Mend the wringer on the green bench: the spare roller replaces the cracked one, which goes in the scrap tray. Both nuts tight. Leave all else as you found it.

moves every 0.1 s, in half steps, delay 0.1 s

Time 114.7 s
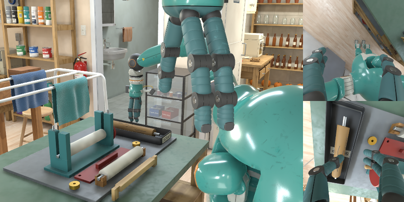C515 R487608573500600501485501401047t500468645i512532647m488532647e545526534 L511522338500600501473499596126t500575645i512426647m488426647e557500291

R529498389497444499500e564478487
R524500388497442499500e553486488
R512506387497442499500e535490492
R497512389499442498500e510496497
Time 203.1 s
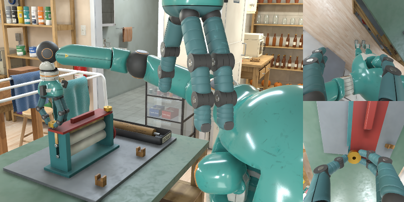C515 R418590505500600500589500455023t500480644i512520646m488520646e492542515 L511521338500600501473499596126t500575645i512426647m488426647e557500291

R502498499500620500500
R502498499500622500500
R502498499500622500500
R502498499500620500500
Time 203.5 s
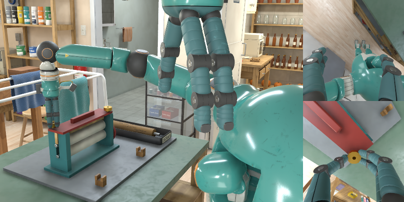C515 R419590505500600500522500402023t500480644i512519646m488520646e492541515 L511522338500600501473499596126t500575645i512426647m488426647e557500291

R501498497500622500500
R501498497500622500500
R501498497500614500500
R499498498500572500500e502492499
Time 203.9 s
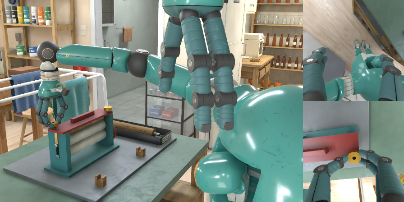C515 R419590505500600500438500421023t500480644i512519646m488520646e492541515 L511522338500600501473499596126t500575645i512426647m488426647e557500291

hold
hold
R500498500500500500500
hold
Rt500524489i500480492m500480492
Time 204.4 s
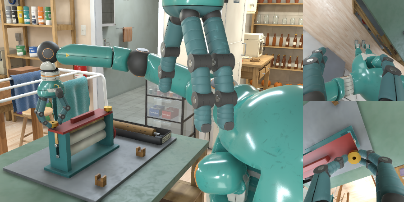C515 R419590505500600500423500437023t500480644i512520646m488520646e492540515 L511521338500600501473499596126t500575645i512426647m488426647e557500291

Rt500508497i500493498m500493498
R499498498500498500500t500499500i500501500m500501500
R499498498500494500500t500498500i500502500m500502500
R500500500500486500500t500498500i500503500m500503500
R500500500500446500500t500498500i500503500m500503500
R500500500500404500500m500503500
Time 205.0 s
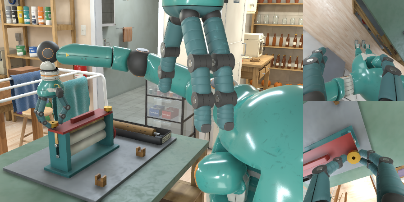C515 R419590505500600500426500433029t500476645i512522646m488522646e492540515 L511522338500600501473499596126t500575645i512426647m488426647e557500291

R498500501501384502500i500502500
R498502501501380502500m500501500
R498500501500380500500
R500500500502378499500i500501500m500501500
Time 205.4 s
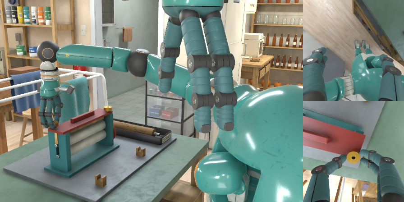C515 R419590505500600500494500400033t500475645i512524646m488525646e492541515 L511522338500600501473499596126t500575645i512426647m488426647e557500291

R499500498501380502500t500499500i500502500
R499500498500378500500
R500500500500380500500t500498500m500501500
R500500500500378500500
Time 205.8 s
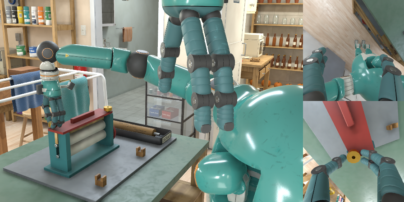C515 R419590505500600500574500433035t500474645i512526646m488525646e492542515 L511522338500600501473499596126t500575645i512426647m488426647e557500291

R500500500501380502500e504496503
R499500498501380502500
R499500498500380500500
R502500499500380500500
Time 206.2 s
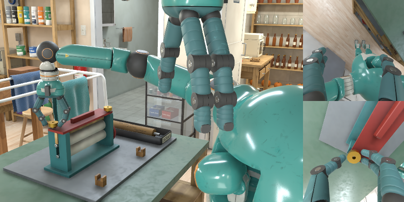C515 R418590504500600500599500516037t500473645i512526646m488526646e492542515 L511522338501600501473499596126t500575645i512426647m488426647e557500291

R502500499500378500500
R502500499500380500500
R500500500500380500500
R500500500501380502500
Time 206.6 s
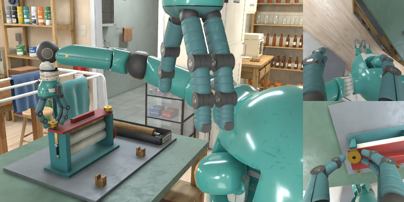C515 R419590504500600500550500587037t500472645i512526646m488526646e492543515 L511522338500600501473499596126t500575645i512426647m488426647e557500291

R502500499500378500500
R503500501500380500500
R501500502500380500500e503494501
R501500502500378500500
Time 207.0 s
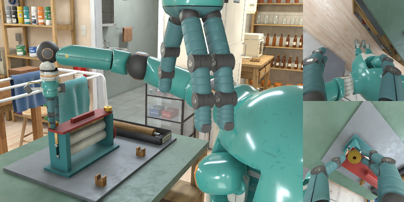C515 R419590504500600500464500593037t500472645i512526646m488526646e492543515 L511522338500600501473499596126t500575645i512426647m488426647e557500291

R500498500498380501500
R500500500498386501500
R501500502500428500500
R500500500500472500500
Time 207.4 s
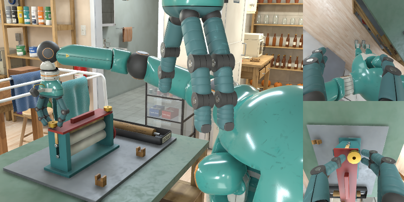C515 R419590504500600500406500533037t500472645i512526646m488526646e492543515 L511522338500600501473499596126t500575645i512426647m488426647e557500291

R499500498500496500500
hold
Rt500503500i500496500m500496500
Rm500495500
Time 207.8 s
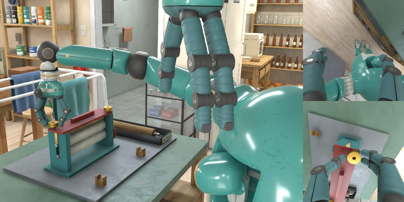C515 R419590504500600500402500521037t500472645i512526646m488526646e492543515 L511522338500600501473499596126t500575645i512426647m488426647e557500291

R500500500500502500500t500504500i500495500
Rt500504501i500496500m500495500
R500500500500502500500i500496500m500501500
R500500500500504500500t500499500i500500501m500499500
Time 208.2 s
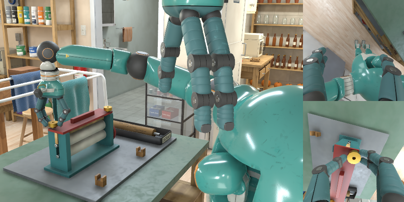C515 R419590504500600500402500522029t500476645i512522646m488523647e492543515 L511522338500600501473499596126t500575645i512426647m488426647e557500291

R500500500500512500500t500512496i500491497m500490497
R500500500500552500500t500523490i500482493m500480493
R500500500500596500500t500524490i500481493m500480493
R500500500500616500500t500524490i500481493m500480493
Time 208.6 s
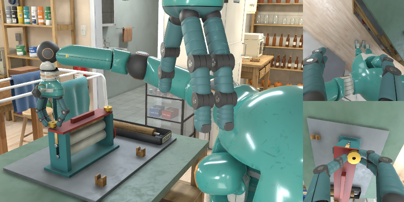C515 R419590504500600500408500538025t500478645i512520646m488521646e492543515 L511522338500600501473499596126t500575645i512426647m488426647e557500291

R500500500500620500500t500524490i500481493m500480493
R500500500500620500500t500524489i500480493
R500500500499622498500t500525488i500480492m500479492
R500500500499622498500t500527487i500478491m500477491
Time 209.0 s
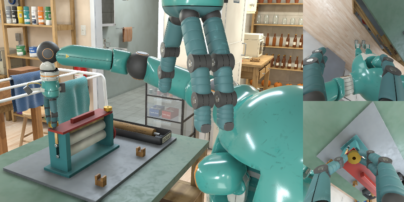C515 R419590504500600500469500595024t500479645i512519646m488520646e492543515 L511522338500600501473499596126t500575645i512426647m488426647e557500291

R500500500500620500500t500530485i500476490m500475490e499492498
R500498500500620500500t500531484i500474489m500473489
R502498499500622500500
R502500499500622500500t500531483m500474489
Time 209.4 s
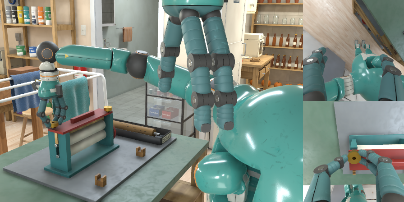C515 R418590505500600500555500584023t500479645i512519646m488520646e492542515 L511521338500600501473499596126t500575645i512426647m488426647e557500291

R500498500500622500500i500475489
R500498500500620500500
R502498499498620501500
R502498499498620501500
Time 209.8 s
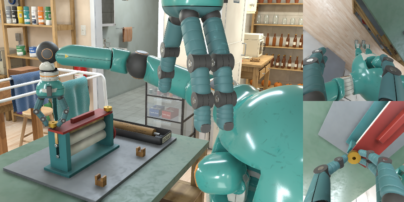C515 R418590505500600501600500510023t500479644i512519646m488520646e492542515 L511522338500600501473499596126t500575645i512426647m488426647e557500291

R502498499500620500500
R501498497500622500500
R499498498500620500500e501490497
R499498498498620501500
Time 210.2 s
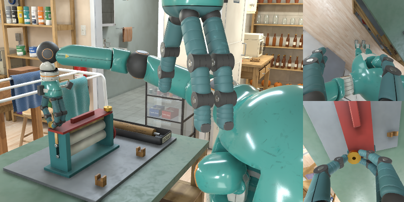C515 R419590505500600501570500428023t500479644i512519646m488520646e492542515 L511522338500600501473499596126t500575645i512426647m488426647e557500291

R502498499500622500500
R501500497500622500500
R499500498500620500500
R499498498500620500500
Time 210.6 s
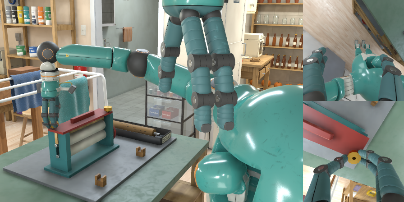C515 R419591505500600500489500401023t500479644i512519646m488520646e492541515 L511522338500600501473499596126t500575645i512426647m488426647e557500291

R499498498500614500500
R500498500500574500500
hold
hold
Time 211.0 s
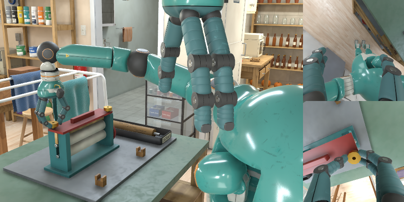C515 R419590505500600500425500434023t500479644i512519646m488520646e492541515 L511522338500600501473499596126t500575645i512426647m488426647e557500291

hold
Rt500517493i500487495m500486495
Rt500499500i500499500m500499500
R500500500500496500500t500499500i500501500m500501500
R500500500500486500500t500498500i500503500m500503500
R500500500500446500500t500498500i500504500m500504500
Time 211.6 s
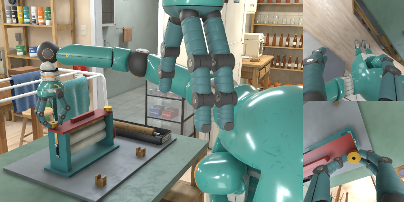C515 R419590505500600500424500435027t500477645i512520646m488521647e492541515 L511522338500600501473499596126t500575645i512426647m488426647e557500291

R498500501500404500500t500498500
R498500501500384500500t500498500
R500500500500380500500t500499500i500502500m500502500
R499500498501378502500t500499500i500502500
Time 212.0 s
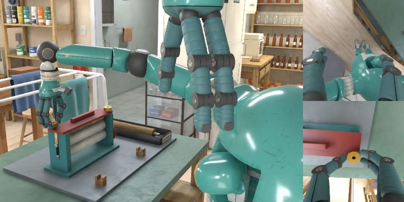C515 R419590505500600500473500404033t500475645i512524646m488525647e492541515 L511522338500600501473499596126t500575645i512426647m488426647e557500291

R499500498501378502500t500499500i500502500
R500500500500380500500e499496498
R498500501500380500500
R497500499500380500500
